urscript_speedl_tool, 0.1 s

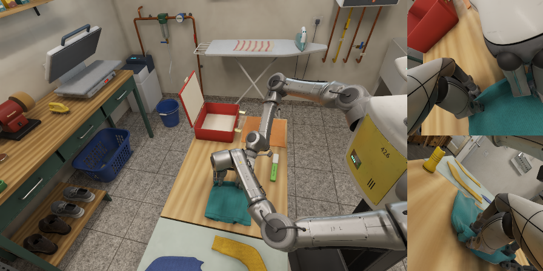R 98 908 607, -26 93 -25, -36 -33 -87, 4, tips 16 35 136, 25 55 136, 7 56 137, -11 52 132. L -9 910 645, -16 96 -24, -5 -25 -97, 5, tips 16 -37 135, 25 -58 136, 6 -57 136, -11 -53 132. Base. Camera 934, -7 67 74, 99 10 0

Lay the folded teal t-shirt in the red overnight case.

speedl(in_tool([-0.007, 0.028, -0.060, 0.04, 0.01, -0.01]), a=5) # right
rq_move(255) # right
set_thumb([0.001, -0.031, 0.014]) # right
set_index([0.004, 0.015, 0.005]) # right
set_middle([0.000, 0.000, 0.000]) # right
set_ring([0.000, 0.000, 0.000]) # right
speedl(in_tool([-0.011, 0.020, -0.060, 0.05, -0.01, -0.01]), a=5) # left
rq_move(255) # left
set_thumb([0.000, 0.000, 0.000]) # left
set_index([0.000, 0.000, 0.000]) # left
set_middle([0.000, 0.000, 0.000]) # left
set_ring([0.000, 0.000, 0.000]) # left
set_base([0.000, 0.000, 0.00])
